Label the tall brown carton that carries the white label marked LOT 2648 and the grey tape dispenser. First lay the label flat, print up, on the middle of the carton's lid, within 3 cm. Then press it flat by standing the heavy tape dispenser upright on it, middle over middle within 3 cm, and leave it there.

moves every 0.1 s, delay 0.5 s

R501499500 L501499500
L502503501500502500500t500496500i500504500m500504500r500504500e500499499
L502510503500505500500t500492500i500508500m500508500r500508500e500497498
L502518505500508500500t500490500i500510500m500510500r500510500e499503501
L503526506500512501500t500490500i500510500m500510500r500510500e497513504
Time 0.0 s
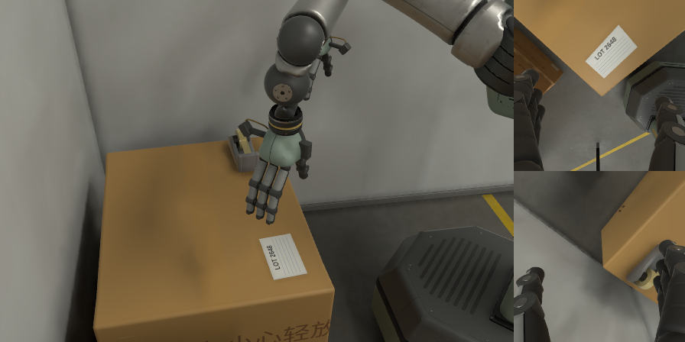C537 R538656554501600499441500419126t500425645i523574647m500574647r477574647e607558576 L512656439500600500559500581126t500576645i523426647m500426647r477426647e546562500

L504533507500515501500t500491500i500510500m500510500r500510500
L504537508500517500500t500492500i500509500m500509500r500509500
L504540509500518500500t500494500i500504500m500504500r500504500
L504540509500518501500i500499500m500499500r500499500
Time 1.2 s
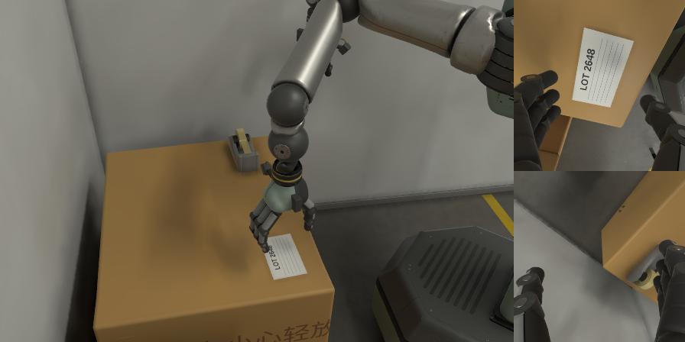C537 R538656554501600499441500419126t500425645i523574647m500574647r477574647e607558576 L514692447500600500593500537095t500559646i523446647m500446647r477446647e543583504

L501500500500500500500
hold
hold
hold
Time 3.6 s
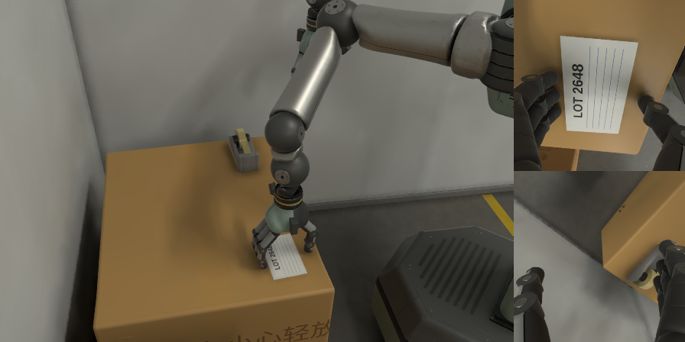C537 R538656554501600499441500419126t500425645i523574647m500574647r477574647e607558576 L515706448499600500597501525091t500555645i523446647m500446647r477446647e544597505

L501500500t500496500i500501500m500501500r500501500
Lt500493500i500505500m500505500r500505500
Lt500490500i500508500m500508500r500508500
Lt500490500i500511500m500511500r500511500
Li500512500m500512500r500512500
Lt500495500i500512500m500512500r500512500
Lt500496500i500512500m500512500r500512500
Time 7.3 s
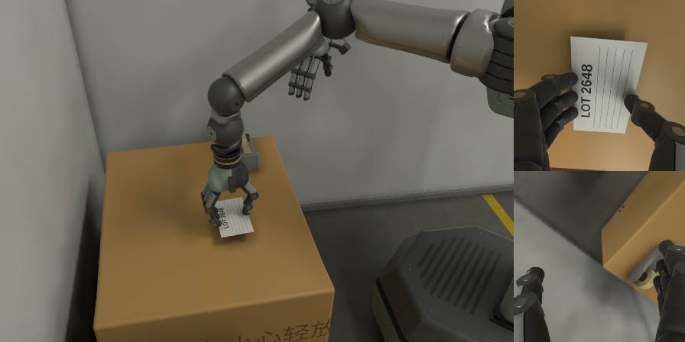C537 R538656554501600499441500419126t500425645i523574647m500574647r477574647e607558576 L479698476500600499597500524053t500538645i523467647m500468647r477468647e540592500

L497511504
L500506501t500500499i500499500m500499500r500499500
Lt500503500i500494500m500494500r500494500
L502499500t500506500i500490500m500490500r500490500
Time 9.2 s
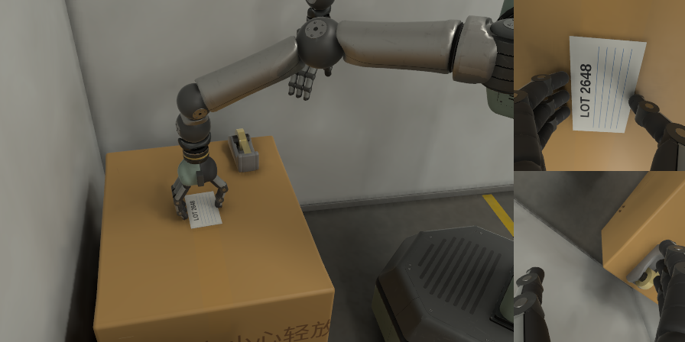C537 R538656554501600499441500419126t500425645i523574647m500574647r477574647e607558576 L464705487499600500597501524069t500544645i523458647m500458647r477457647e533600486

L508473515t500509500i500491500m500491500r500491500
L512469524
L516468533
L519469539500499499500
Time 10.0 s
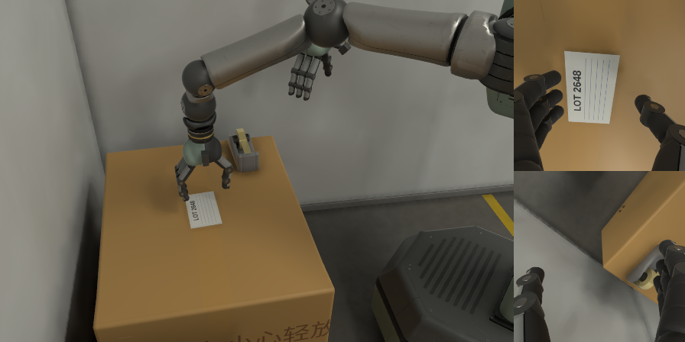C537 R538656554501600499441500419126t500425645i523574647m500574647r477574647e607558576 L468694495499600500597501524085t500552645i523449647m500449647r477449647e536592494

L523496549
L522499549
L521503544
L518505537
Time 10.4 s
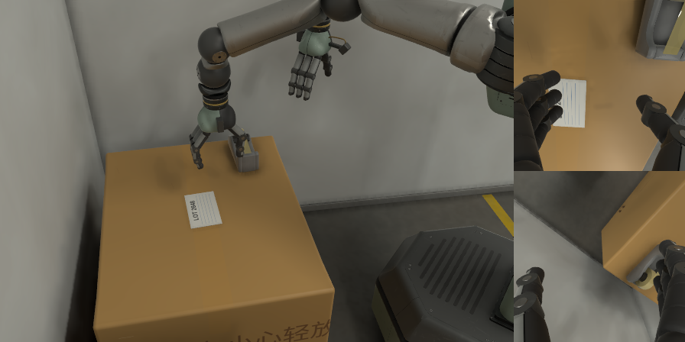C537 R538656554501600499441500419126t500425645i523574647m500574647r477574647e607558576 L476683513500600500597500525087t500553645i523448647m500448647r477448647e545583506

L513505527
L509504519
L505502509
hold
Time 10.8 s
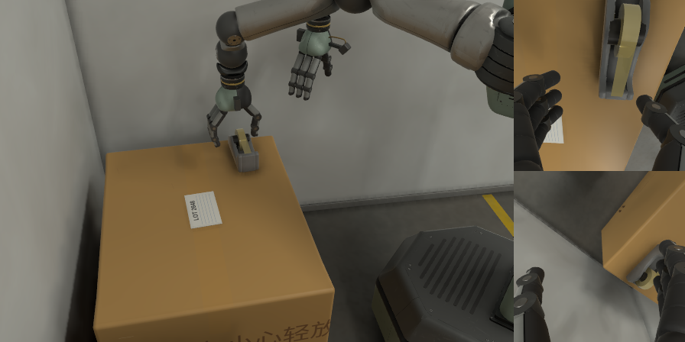C537 R538656554501600499441500419126t500425645i523574647m500574647r477574647e607558576 L485682535500600500597500525087t500553645i523448647m500448647r477448647e552582513

hold
hold
hold
hold
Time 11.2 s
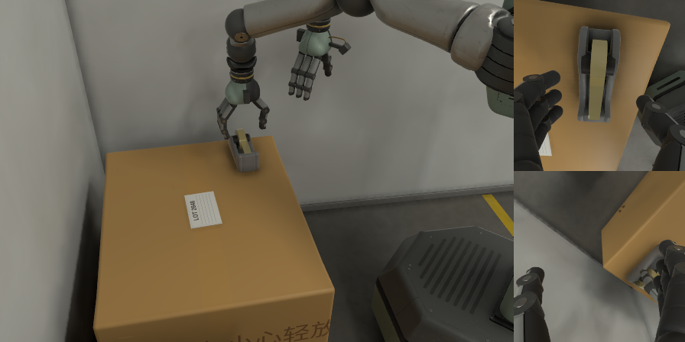C537 R538656554501600499441500419126t500425645i523574647m500574647r477574647e607558576 L490685546500600500597500525087t500553645i523448647m500448647r477448647e555584516

L501499499
hold
L501499499
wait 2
L501505498
L500512497
L499519497e492522494
L499525498t500496500i500501500m500501500r500501500e491527492
L501528498t500494500i500504500m500504500r500504500e491527492
L501525498e492526491
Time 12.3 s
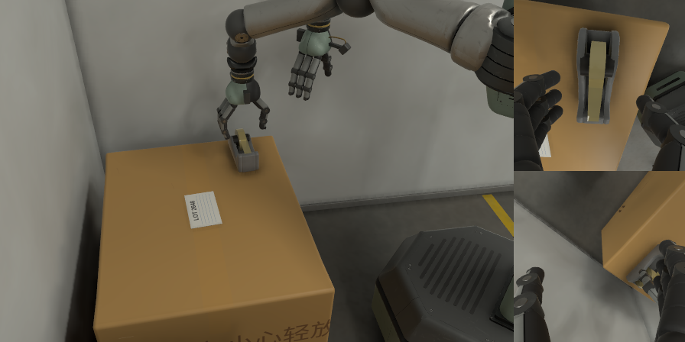C537 R538656554501600499441500419126t500425645i523574647m500574647r477574647e607558576 L490685546500600500597500525087t500553645i523448647m500448647r477448647e555585516

L501519499i500505500m500504500r500504500
L502513500m500504500r500504500
L501506500t500500501i500501500m500501500r500501500
Lt500489500i500506500m500506500r500506500
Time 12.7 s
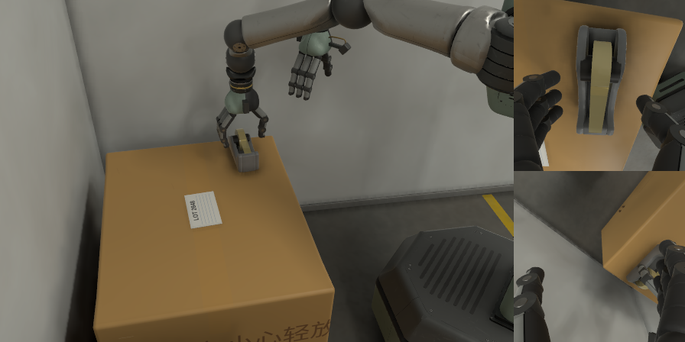C537 R538656554501600499441500419126t500425645i523574647m500574647r477574647e607558576 L489695545500600500597500525085t500552645i523449647m500449647r477449647e552594513

L502499499t500500499i500501500m500501500r500501500
Lt500497500i500503500m500503500r500503500
Lt500487498i500509499m500509499r500509499
Lt500497500i500503500m500503500r500503500
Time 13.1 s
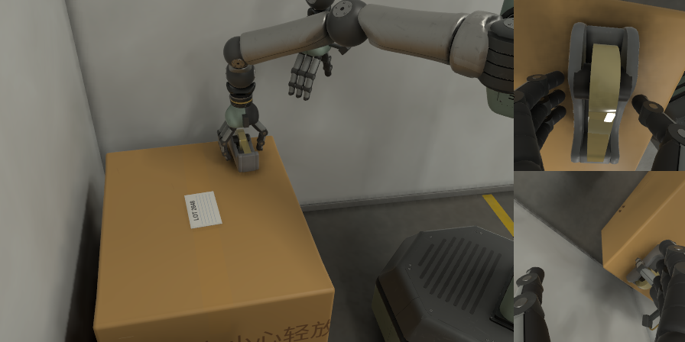C537 R538656554501600499441500419126t500425645i523574647m500574647r477574647e607558576 L489703545500600500597500525077t500548645i523454647m500453647r477453647e550600511

Lt500496500i500504500m500504500r500504500
Lt500496500i500505500m500505500r500505500
Li500505500m500505500r500505500
Lt500495500i500505500m500505500r500505500
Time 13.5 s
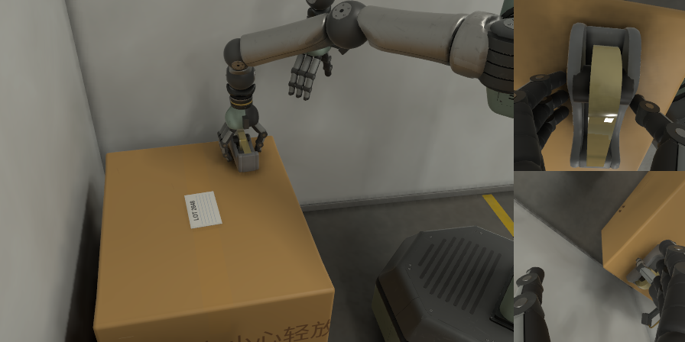C537 R538656554501600499441500419126t500425645i523574647m500574647r477574647e607558576 L489703545500600500597500525071t500545645i523456647m500456647r477456647e550600511

Lt500497500i500502500m500502500r500502500
Lt500485497i500507499m500507499r500507499
Lt500474493i500513498m500513498r500513498
L502498499t500469490i500516497m500516497r500516497
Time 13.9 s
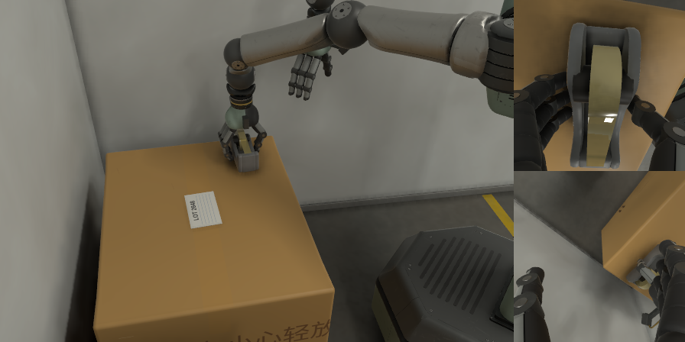C537 R538656554501600499441500419126t500425645i523574647m500574647r477574647e607558576 L489703545500600500597500525057t500537645i523463647m500463647r477463647e550600511

L501494499
L501488499t500469490i500518497m500518497r500518497
L501483500t500470490
L502480501
L502481500
L502484500
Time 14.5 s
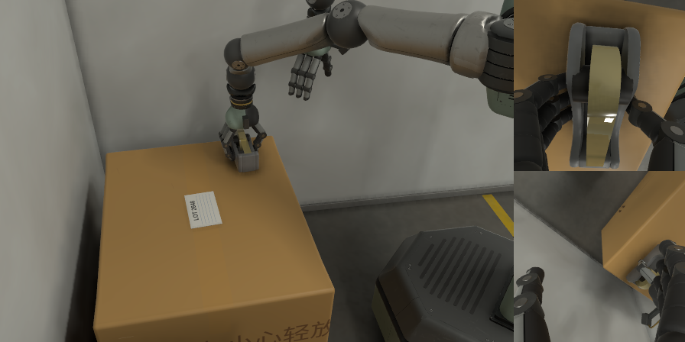C537 R538656554501600499441500419126t500425645i523574647m500574647r477574647e607558576 L489703544500600500597500525052t500535645i523465647m500465647r477465647e551600512

hold
hold
hold
hold
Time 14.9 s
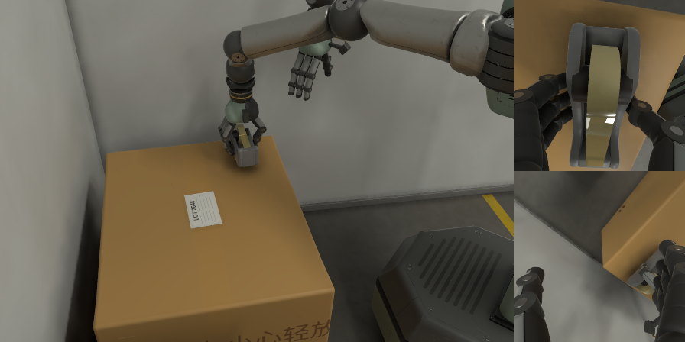C537 R538656554501600499441500419126t500425645i523574647m500574647r477574647e607558576 L489697545500600500597500525052t500535645i523465647m500465647r477465647e552597513

hold
L502496500
hold
hold
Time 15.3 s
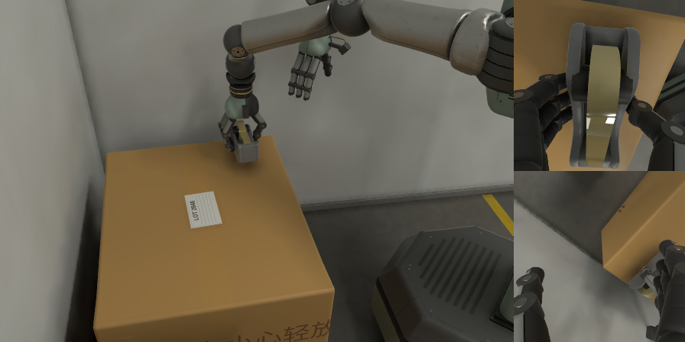C537 R538656554501600499441500419126t500425645i523574647m500574647r477574647e607558576 L489695545500600500597500525052t500535645i523465647m500465647r477465647e553594514

hold
L499495491
L495493482
L490494471
L487496464
L484496456
L482496452
L482497451
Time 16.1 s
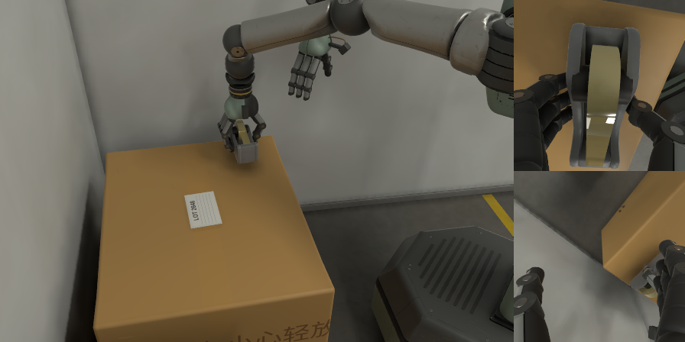C537 R538656554501600499441500419126t500425645i523574647m500574647r477574647e607558576 L488694542500600500597500525052t500535645i523465647m500465647r477465647e553594514

L481497450
L481497450
L481497450500501500500
L483500455e480506471
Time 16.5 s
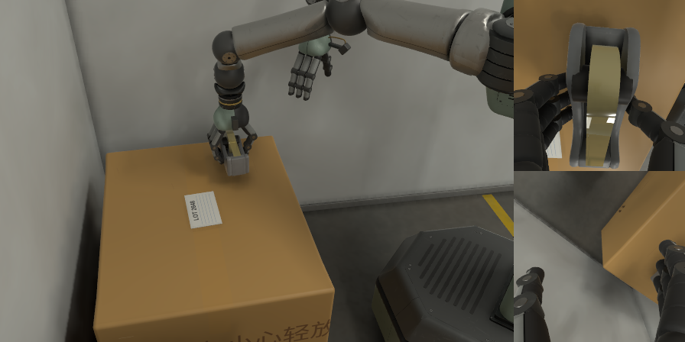C537 R538656554501600499441500419126t500425645i523574647m500574647r477574647e607558576 L481694523500600500597500525052t500535645i523465647m500465647r477465647e549593510

L485503459e482507471
L490510471e486510474
L494514482e491513479
L498513492e495513486
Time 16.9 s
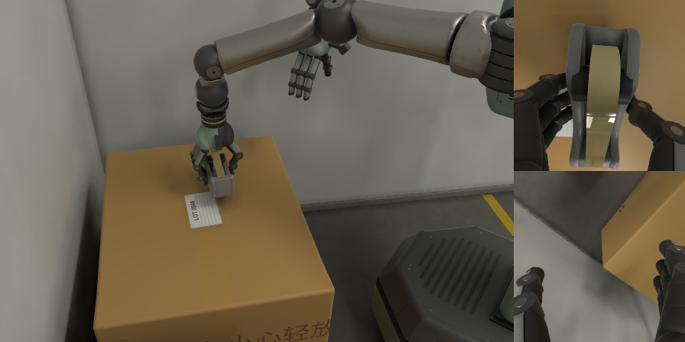C537 R538656554501600499441500419126t500425645i523574647m500574647r477574647e607558576 L472694502500600500597500524052t500535645i523465647m500465647r477465647e541595501

L501510497t500477493i500513497m500513497r500513497e497510491
L502504500t500492498i500505499m500505499r500505499e500505495
Lt500501500i500499500m500499500r500499500
hold
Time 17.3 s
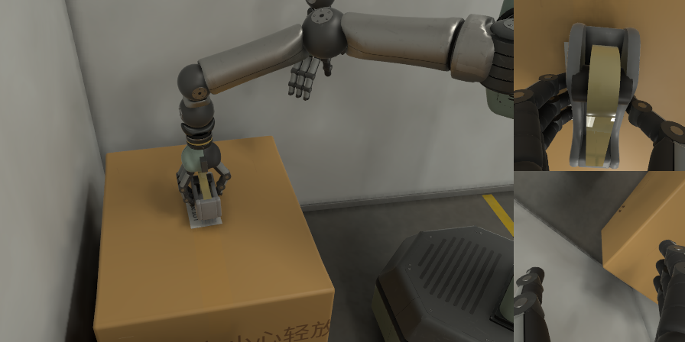C537 R538656554501600499441500419126t500425645i523574647m500574647r477574647e607558576 L467698489501600501597499524052t500535645i523465647m500465647r477465647e536597493

L502499500i500499500m500499500r500499500
Lt500500499i500499500m500499500r500499500
Lt500502500i500497500m500497500r500497500
Lt500507500i500493500m500493500r500493500
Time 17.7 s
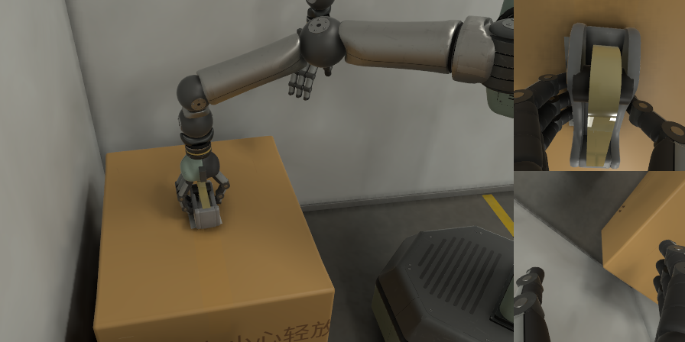C537 R538656554501600499441500419126t500425645i523574647m500574647r477574647e607558576 L466702488500600500597500524054t500536645i523465647m500464647r477464647e534601490

Lt500509500i500493500m500493500r500493500
Lt500507500
Lm500498500r500498500
hold
hold
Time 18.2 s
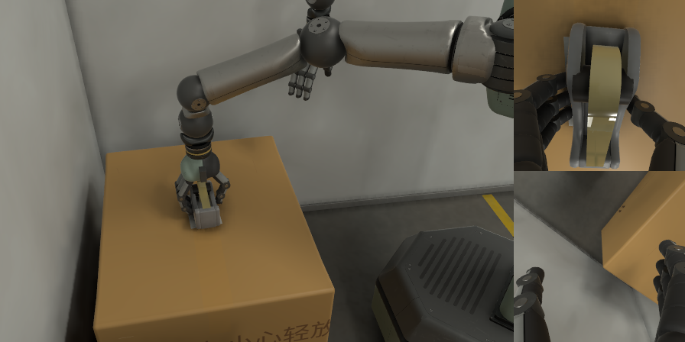C537 R538656554501600499441500419126t500425645i523574647m500574647r477574647e607558576 L466703488500600500597500524059t500538644i523462647m500462647r477462647e534601489

hold
L501490500t500503501i500497500m500497500r500497500
L501480500t500507501i500493500m500493500r500493500
L501470500t500510500i500490500m500490500r500490500
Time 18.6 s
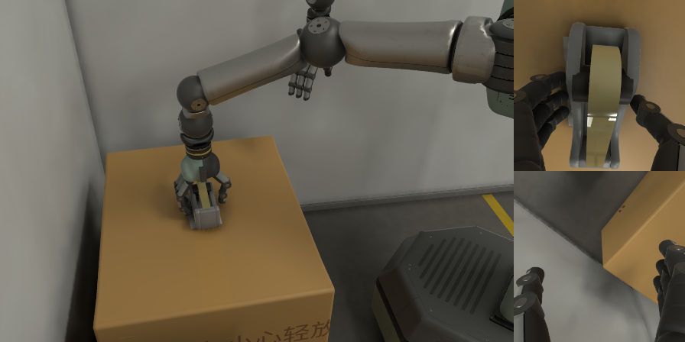C537 R538656554501600499441500419126t500425645i523574647m500574647r477574647e607558576 L466703488500600500597500524072t500546645i523456647m500456647r477456647e534601489

L503463501t500511500i500489500m500489500r500489500
L505455500m500492500e504471510
L508450499e507464512
L513453497e510463512
L516461496e512465511
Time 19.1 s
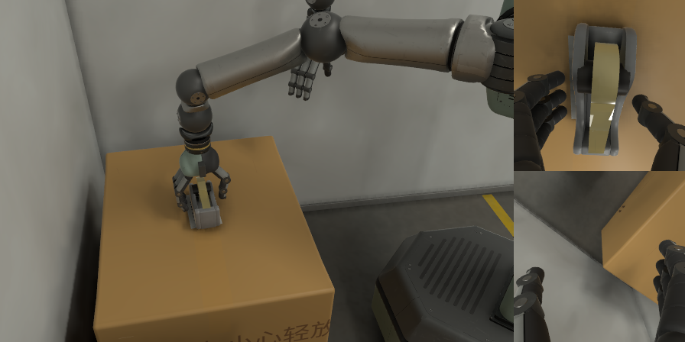C537 R538656554501600499441500419126t500425645i523574647m500574647r477574647e607558576 L466695488500600500597500524083t500551645i523450647m500450647r477450647e535596492

L515472496e509475507
L511481498e507483504
L506490499e502492500
Le500497498
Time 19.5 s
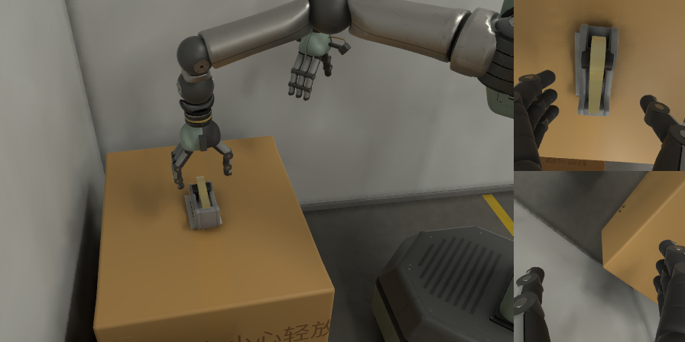C537 R538656554501600499441500419126t500425645i523574647m500574647r477574647e607558576 L468678487500600501597500524097t500558645i523443647m500443647r477443647e538586496

hold
hold
hold
hold
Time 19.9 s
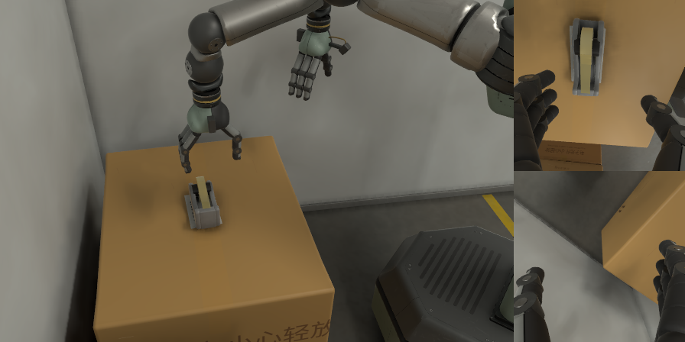C537 R538656554501600499441500419126t500425645i523574647m500574647r477574647e607558576 L473668486500600500597500524098t500559645i523443647m500443647r477443647e543573500

L501499501
hold
hold
hold
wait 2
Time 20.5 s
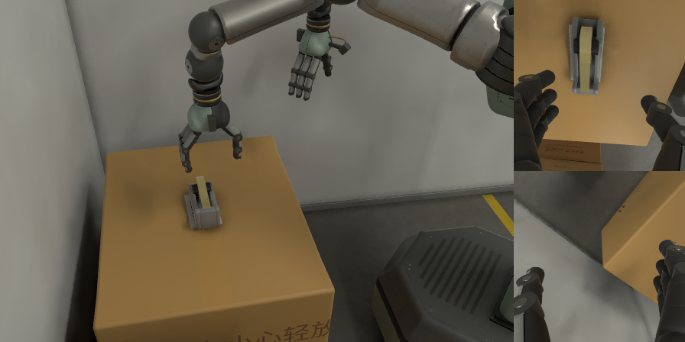C537 R538656554501600499441500419126t500425645i523574647m500574647r477574647e607558576 L473667486500600500597500524098t500559645i523443647m500443647r477443647e542573500

hold
hold
hold
hold
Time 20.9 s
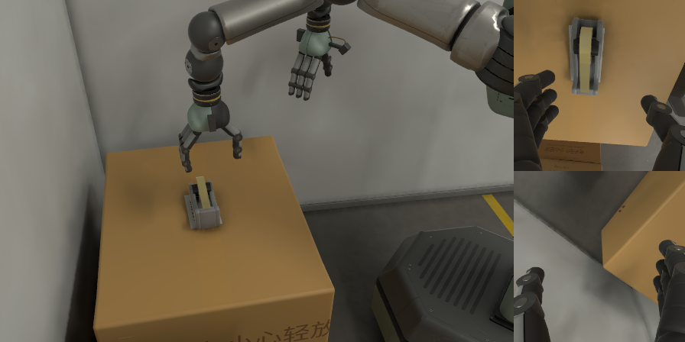C537 R538656554501600499441500419126t500425645i523574647m500574647r477574647e607558576 L473668486500600500597500524098t500559645i523443647m500443647r477443647e542573500

hold
hold
hold
hold
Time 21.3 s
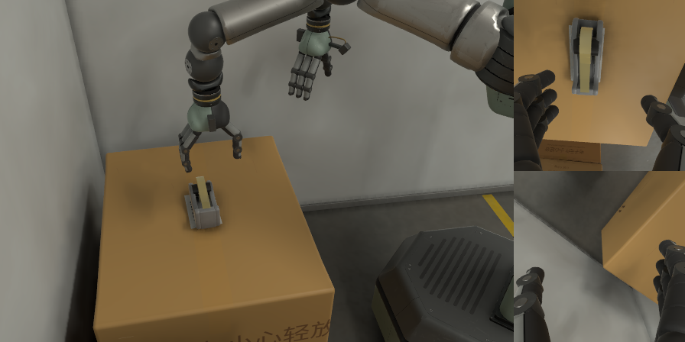C537 R538656554501600499441500419126t500425645i523574647m500574647r477574647e607558576 L473668486500600500597500524098t500559645i523443647m500443647r477443647e542573500

done
